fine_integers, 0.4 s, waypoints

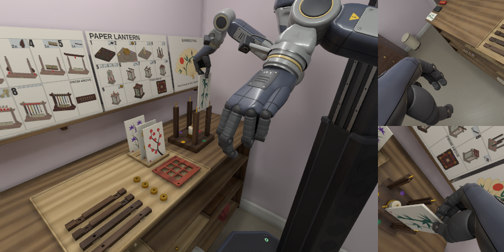R 308 -366 358, -25 -18 -95, 81 -57 -10, 0, tips 14 38 124, 21 52 124, 3 52 123, -10 40 66, -22 39 59. L 302 199 326, 0 0 -100, -82 -57 0, 34, tips 15 -22 125, 23 -71 125, 6 -71 125, -10 -40 66, -21 -39 60. Base. Camera 410 493 498, -4 -91 -41, -100 3 3
30840,-36593,35759,27054,14267,-4744,0,1446,3797,12447,2066,5237,12424,297,5181,12350,-993,4007,6614,-2156,3920,5941,30227,19946,32649,-27752,14622,12,3427,1509,-2208,12454,2342,-7149,12508,643,-7123,12529,-982,-4009,6613,-2138,-3911,5977,0,0,0

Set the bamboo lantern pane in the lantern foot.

30865,-36563,35151,27055,14260,-4741,57,1537,5256,11954,2094,4586,12134,424,4652,12016,-1007,4016,6613,-2134,3909,5970,30228,19951,32647,-27756,14624,11,3439,1524,-2188,12455,2340,-7155,12506,640,-7109,12513,-1020,-4009,6587,-2064,-3941,5951,1,-8,4
